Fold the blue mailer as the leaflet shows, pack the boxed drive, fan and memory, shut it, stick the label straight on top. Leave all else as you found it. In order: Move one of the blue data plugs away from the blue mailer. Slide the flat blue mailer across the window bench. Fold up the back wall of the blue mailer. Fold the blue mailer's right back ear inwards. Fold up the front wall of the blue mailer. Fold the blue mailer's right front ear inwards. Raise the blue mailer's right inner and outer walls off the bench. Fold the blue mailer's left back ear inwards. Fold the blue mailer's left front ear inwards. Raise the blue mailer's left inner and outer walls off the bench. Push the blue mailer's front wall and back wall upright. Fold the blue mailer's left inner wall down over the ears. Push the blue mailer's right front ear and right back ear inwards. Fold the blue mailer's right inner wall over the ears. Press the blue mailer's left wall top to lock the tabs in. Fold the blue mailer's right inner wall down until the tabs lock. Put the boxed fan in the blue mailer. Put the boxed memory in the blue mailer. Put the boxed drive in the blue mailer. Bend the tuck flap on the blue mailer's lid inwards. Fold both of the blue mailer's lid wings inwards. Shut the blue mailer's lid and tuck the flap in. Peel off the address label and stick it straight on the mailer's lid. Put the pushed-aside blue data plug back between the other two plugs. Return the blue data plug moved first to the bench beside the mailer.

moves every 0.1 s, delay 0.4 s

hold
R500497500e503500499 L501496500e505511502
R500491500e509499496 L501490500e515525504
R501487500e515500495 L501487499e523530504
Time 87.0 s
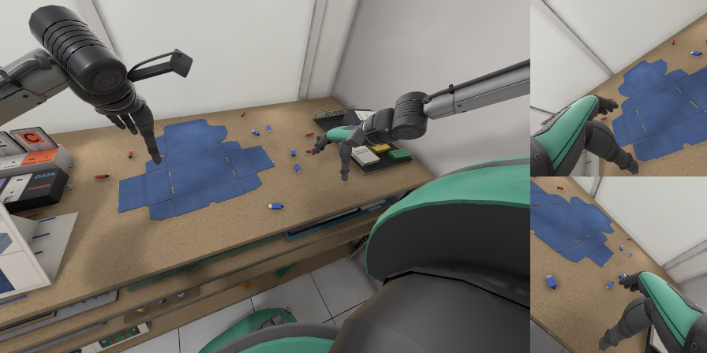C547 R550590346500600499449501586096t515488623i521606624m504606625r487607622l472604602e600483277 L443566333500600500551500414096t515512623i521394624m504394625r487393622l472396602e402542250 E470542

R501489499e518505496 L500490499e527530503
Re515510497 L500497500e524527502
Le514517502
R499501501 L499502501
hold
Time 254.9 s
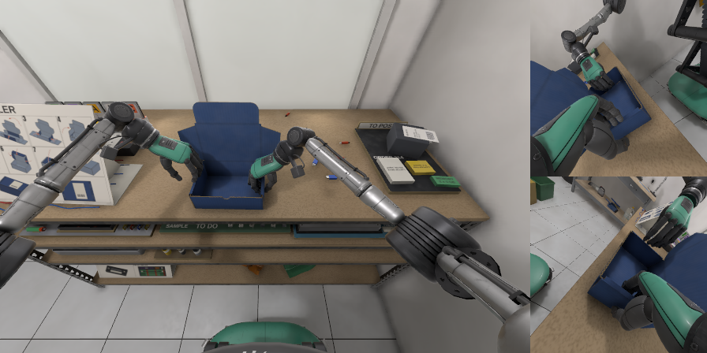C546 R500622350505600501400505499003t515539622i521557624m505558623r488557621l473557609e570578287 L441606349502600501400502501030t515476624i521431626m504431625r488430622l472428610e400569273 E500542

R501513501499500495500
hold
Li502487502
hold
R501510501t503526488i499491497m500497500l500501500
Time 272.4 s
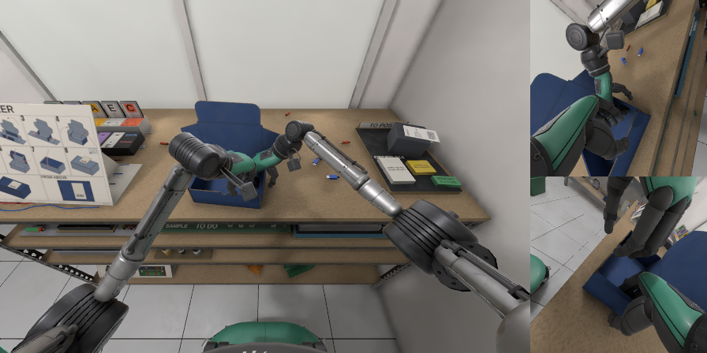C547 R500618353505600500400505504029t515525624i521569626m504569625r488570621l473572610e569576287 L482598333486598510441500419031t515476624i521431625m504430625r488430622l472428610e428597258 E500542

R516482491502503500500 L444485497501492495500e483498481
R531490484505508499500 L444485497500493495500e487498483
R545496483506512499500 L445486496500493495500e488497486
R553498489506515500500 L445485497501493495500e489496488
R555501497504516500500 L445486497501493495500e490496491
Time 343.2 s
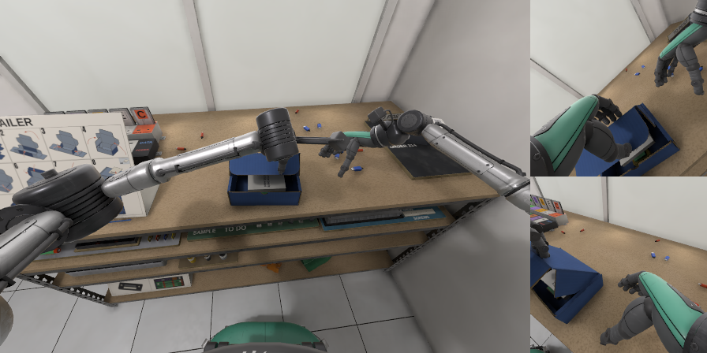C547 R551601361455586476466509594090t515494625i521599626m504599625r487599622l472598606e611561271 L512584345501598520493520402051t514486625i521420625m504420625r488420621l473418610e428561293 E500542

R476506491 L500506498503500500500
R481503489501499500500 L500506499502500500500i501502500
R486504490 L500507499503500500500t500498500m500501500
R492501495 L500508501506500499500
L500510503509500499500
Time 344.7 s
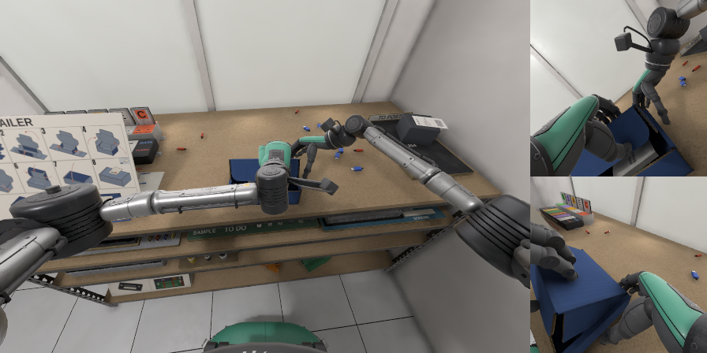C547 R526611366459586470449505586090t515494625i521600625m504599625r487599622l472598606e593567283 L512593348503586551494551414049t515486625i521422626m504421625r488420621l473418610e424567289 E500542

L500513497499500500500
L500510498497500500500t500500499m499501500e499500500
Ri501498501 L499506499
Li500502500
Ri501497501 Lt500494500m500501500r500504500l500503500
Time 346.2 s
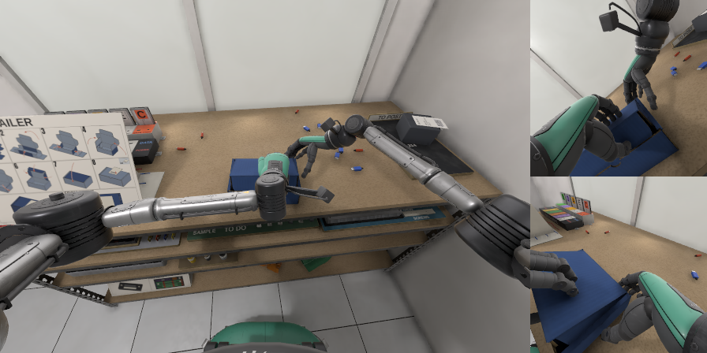C547 R526611366459586470449505586083t515499625i521601625m504594625r488595622l473590609e593567283 L511602345502592540493540408047t515482625i521421625m504420625r488424622l473423610e424569288 E500542

R515484509t500494499i500507499m500499500r500499500l499502499 L500508500494500500500i500499500r500497500
R521478510500499500500t499483500i500502498m500501500r500497500l499500500 L500503500497500500500
R516483508t499478501i501504498m500505501r500500499l499503499 L500490500
R507493504t500491499m500503500r500501500 L500477500
L500474501
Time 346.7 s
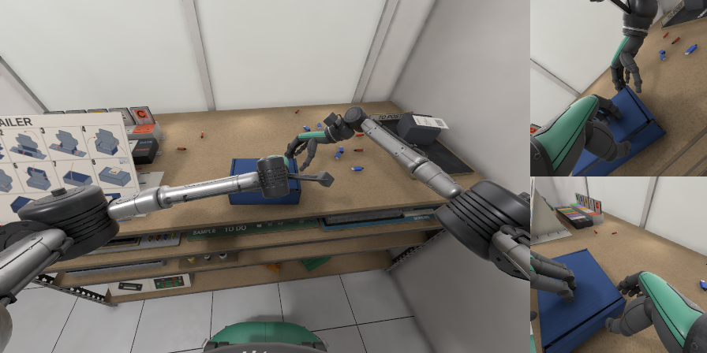C547 R528609369464586465437505578048t516523625i521586627m504587625r488591622l473590609e586564289 L511607343501599517493517402048t515484624i521421625m504421625r488421622l473419610e426568289 E500542

L500482500
Rt500499500 L500491500
hold
hold
hold
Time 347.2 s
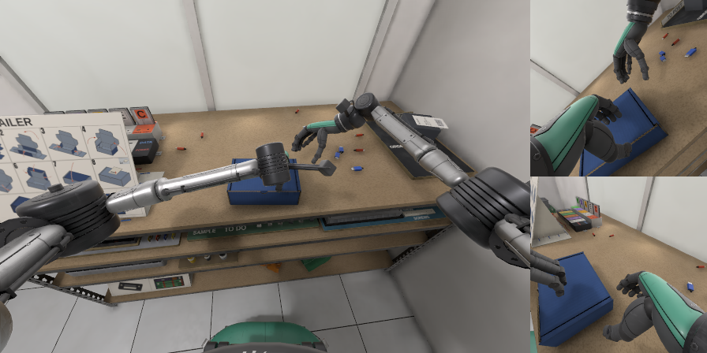C547 R534603373464586465437506577071t515504624i521590625m504590625r488591622l472591609e586560291 L511600343501599514493514401049t515485624i521421625m504421625r488420622l473419610e426566290 E500542

R494492484505497499500t500504500i500497500m500497500r500498500l500497501 L489498500504499500500t500497500i500503500m500503500r500503500l500501500
R488484468509495498500t500509500i500492500m500492500r500492500l500491501 L478497500508498499500t500491500i500508500m500509500r500508500l500506500
R487483463510494498500t500513500i500488500m500488500r500489500l500488500 L473496500509498499500t500497500i500503500m500502500r500506500e473497490
R488485468508494498500t500512500i500488500m500488500r500488500l500491499 L473496502508498500500t501486497i500507499m500503499r500506500l500507499
R489488473506495499500t500511500i500488500m500488500r500488500l500491499e520497485 L473496505508497500500t500497500i500504500m500504500l500500499
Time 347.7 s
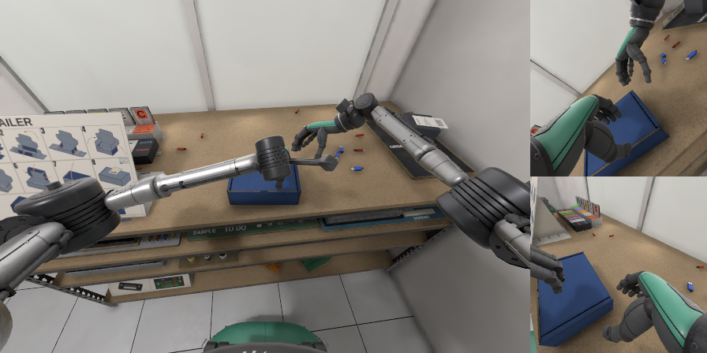C547 R534603372465587465437505577072t515503624i521590625m504590625r488591622l472591609e586560291 L511598344501599515493515401049t515485624i521421625m504421625r488420622l473419610e426566290 E500542

R491490476506496499500t500509500i500489500m500489500r500488500l500495500 L473498506507496500500t500498500i500504500r500505500l500504500
R493489476506495499500t500508500i500495500m500495500r500494500l500494500 L473497506507496500500t499500501i500503500m500504500r500503500l500504500
R493489475507495498500t500502500i500496500m500496500r500496500l500496500 L473496506507497500500t500491498i500505499m500502499
R492489474507495498500i500499500m500499500 L473496505507497500500t500501500i500501500m500502500l500501500
R492488474507495498500t500504499i500496499m500498499 L473497505507496500500t500496499i500502500m500502500l500501500e482495489
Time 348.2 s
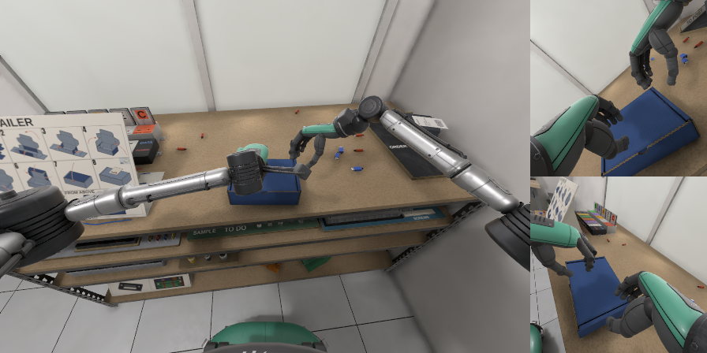C547 R528596356471593476429496570038t515520624i521573626m504573625r488574622l472575609e601563280 L497596346501595530498530405030t515474624i521430625m504429625r488429622l473425609e414565286 E500542

R493488475506495498500t500501500i500499500m500499500 L474497506507496501500t501487497i500506499m500504499e483494489
R494489475506495498500t500503500i500498500m500499500 L474497507507497501500t500500501i501500500m500501500e483495488
R494488475506495498500t500507498i500496499m500498499 L474496506507497500500t500506502i500497501m500499501e484496486
R493489474506496498500t499500500i500501500m500501500 L473497505507496500500i500496501m500498501e485496486
R492488474506496497500t500498501m500501501 L474496506508495500500e487496488
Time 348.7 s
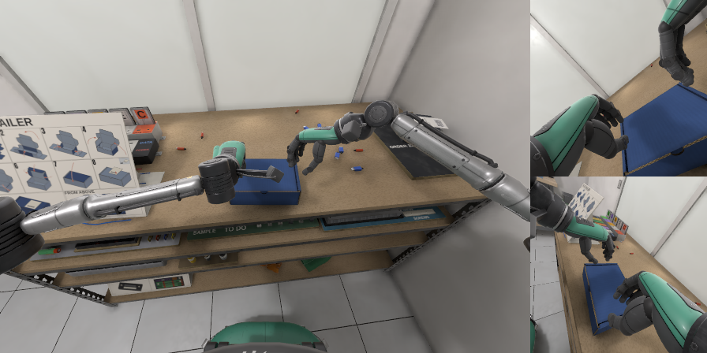C547 R524590342476596487423489563026t515526624i521566625m504567625r488568622l472570609e609561273 L482594349498591542504542409022t515471623i521434625m504433625r488432622l473430609e403563279 E500542

R491489474506496497500m500501501 L474498506508495501500
R488489475506496496500 L473497508508494501500
R486489475506496496500 L471496509508493501500
R484490477506497496500 L466496512509491502500
R485492480505498496500 L461496516511488504500
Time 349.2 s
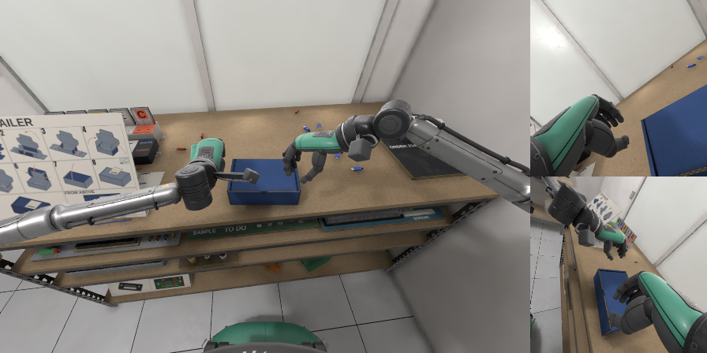C547 R520584329481598497418486555025t515527624i521567625m504568625r488568622l472570609e614558268 L468592353494584554510554416025t515473625i521433625m504433625r488432622l473430609e395561272 E500542

R491495488503498497500 L460495518512487504500e497499497
R497498496501499499500 L464496517511489503500e498498499
L478497511507493502500
hold
hold
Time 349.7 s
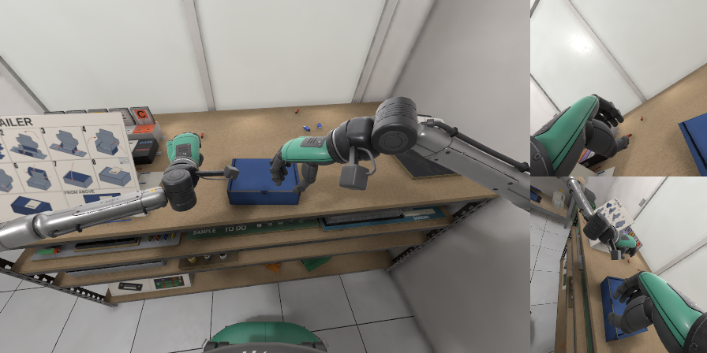C547 R514579317488599506414486549026t515526625i521567625m504567626r488568622l472570609e615557269 L449590360481573565520568430026t515473625i521433625m504433625r488432622l473430609e390560267 E500542

hold
L500500500 B500499499
B503493492
B507482479
B512469463
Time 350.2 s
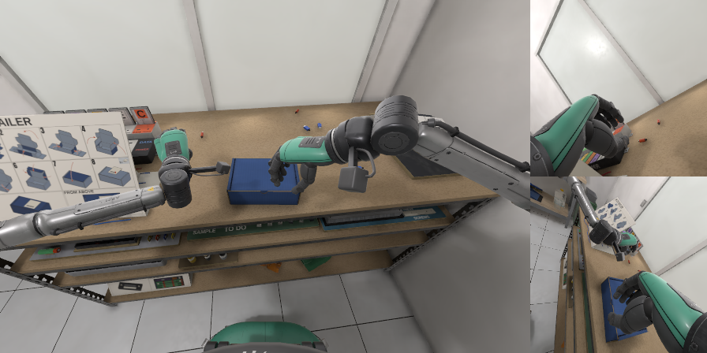C547 R513579317488599507414486549026t515526625i521567625m504567625r488568622l472570609e614556269 L441588363473567569524574437026t515473625i521433625m504433625r488432622l473430609e390560266 E500542

B516457449
B519449438
B520444433
R501499499 B520443432
B519446435
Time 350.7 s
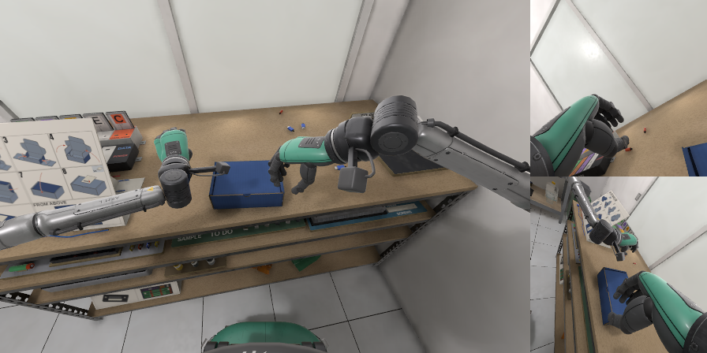C547 R514579317489599507414487549026t515526625i521567625m504567626r488568622l472570609e613557271 L442588363474567570524574438026t515473625i521433625m504433625r488432622l473430609e388560263 E500542

B517453442
B514462454
B510474468
B505488484
B505494489
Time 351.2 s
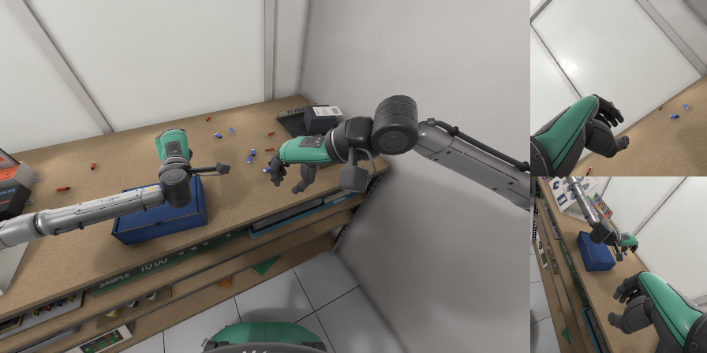C547 R513579317488599506414486549026t515526625i521567625m504567625r488568622l472570609e610556270 L441588363473567569524574437026t515473625i521433625m504433625r488432622l473430609e386560262 E500542

B512488481
B521479468
B524476464
B520480470
B510489485
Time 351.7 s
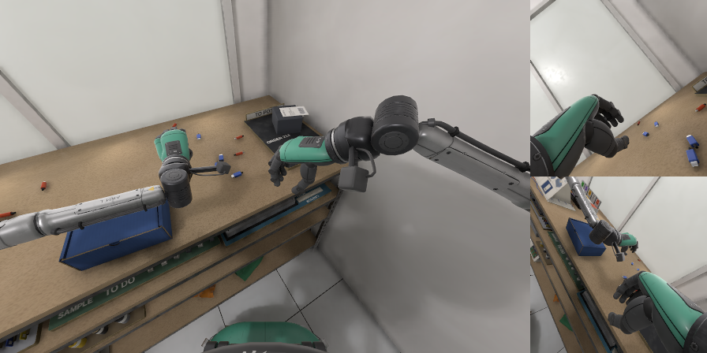C547 R514579317488599507414486549026t515526625i521567625m504567625r488568622l472570609e614557270 L441588364473567569524574438026t515473625i521433625m504433625r488432622l473430609e390560266 E500542

B502498496
B499501500
B500500498
B502498497
B503497495
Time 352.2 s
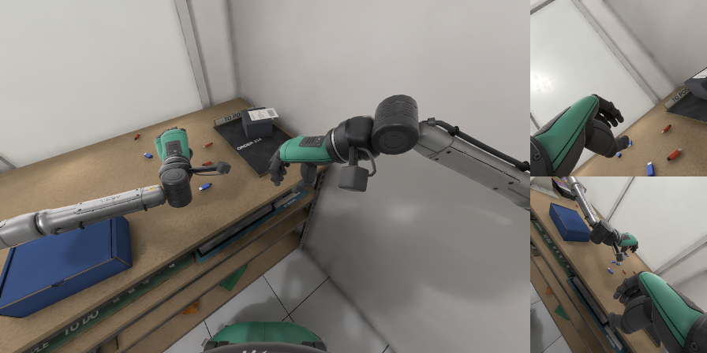C547 R513579316487599506414486549026t515526625i521567625m504567625r488568622l472570609e612556267 L441589363473567569523574437026t515473625i521433625m504433625r488432622l473430609e388560264 E500542

B504496494
B505495493
B505495493
B505495492
B505495491
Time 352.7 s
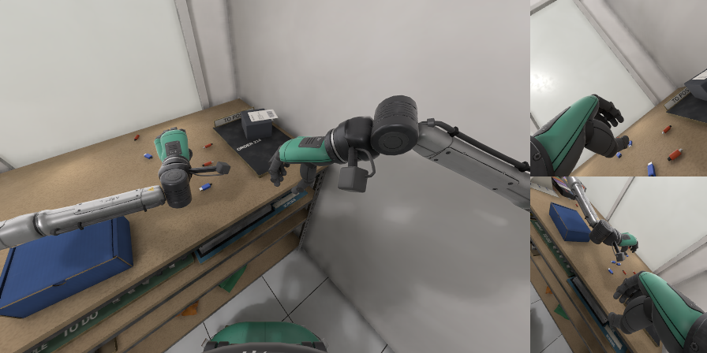C547 R513579317488599506414486549026t515526625i521567625m504567625r488568622l472570609e613556268 L441588363473567569524574437026t515473625i521433625m504433625r488432622l473430609e389560265 E500542

B506494490
B507494490
B507493489
B507493489
B507492488
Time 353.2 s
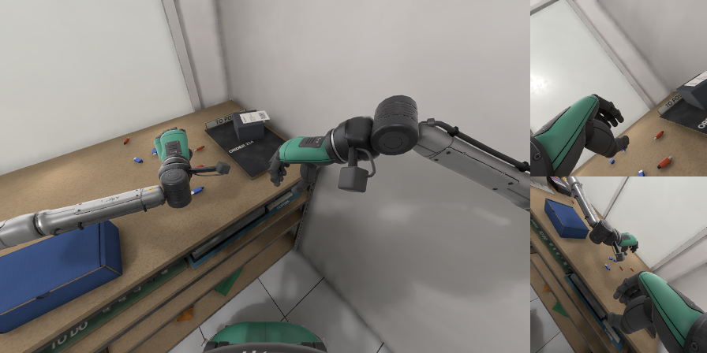C547 R513579317488599507414487549026t515526625i521567625m504567625r488568622l472570609e614556269 L441588363473567569524574437026t515473625i521433625m504433625r488432622l473430609e389560265 E500542

B508492488
B508492488
B508493488
B508493488
B508492488
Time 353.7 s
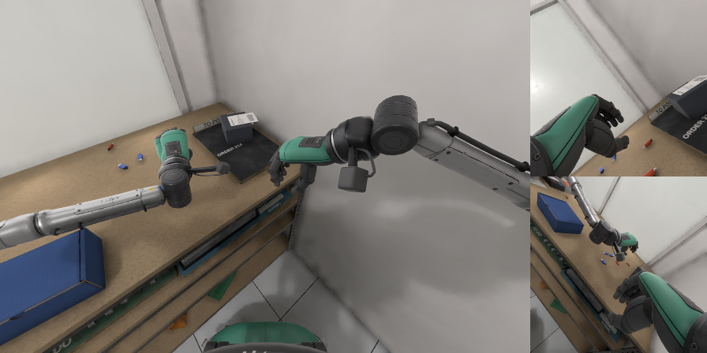C547 R513579317488599507414487549026t515526625i521567625m504567625r488568622l472570609e614556269 L441588363474567569524574437026t515473625i521433625m504433625r488432622l473430609e389560265 E500542

B507492488
B507493488
B507493488
B507493489
B507493490
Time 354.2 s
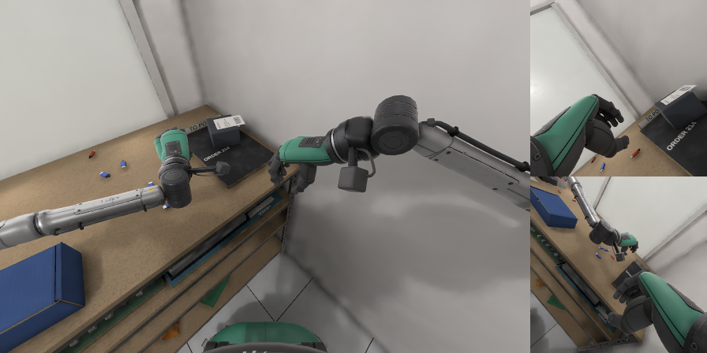C547 R513579317488599507414487549026t515526625i521567625m504567625r488568622l472570609e614556269 L441588363474567569524574437026t515473625i521433625m504433625r488432622l473430609e390560265 E500542

B506494490
B506495491
B505495492
B505495493
B504496493
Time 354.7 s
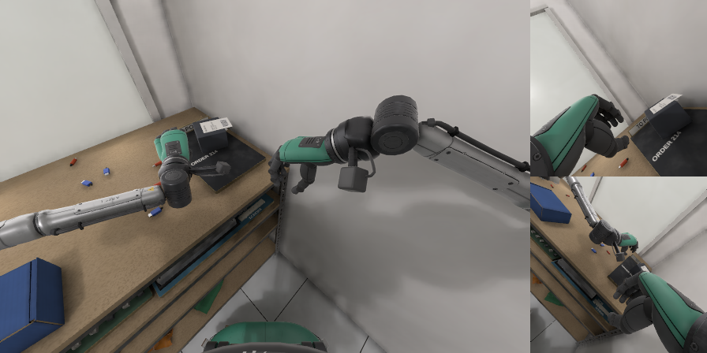C547 R513579317488599507414487549026t515526625i521567625m504567625r488568622l472570609e614556269 L441588363473567569524574437026t515473625i521433625m504433625r488432622l473430609e389560265 E500542

B504497494
B503497495
B502497497
B501498498
hold
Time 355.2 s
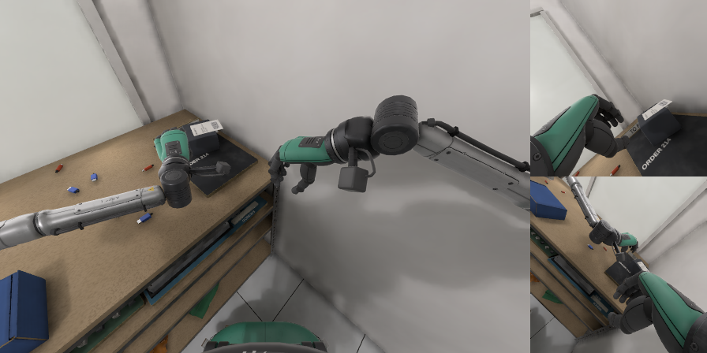C547 R513579317488599507414486549026t515526625i521567625m504567625r488568622l472570609e614556269 L441588363473567569524574437026t515473625i521433625m504433625r488432622l473430609e390560265 E500542

hold
hold
hold
hold
hold
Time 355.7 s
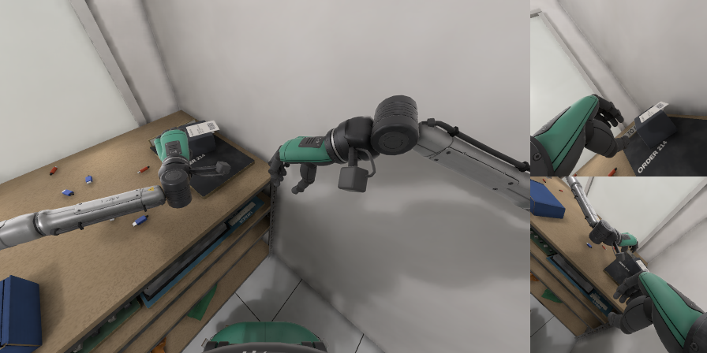C547 R513579317488599507414486549026t515526625i521567625m504567625r488568622l472570609e614556269 L441588363473567569524574437026t515473625i521433625m504433625r488432622l473430609e390560266 E500542

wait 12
B500500497
B500500485
B500500467
B500500451
B500500443
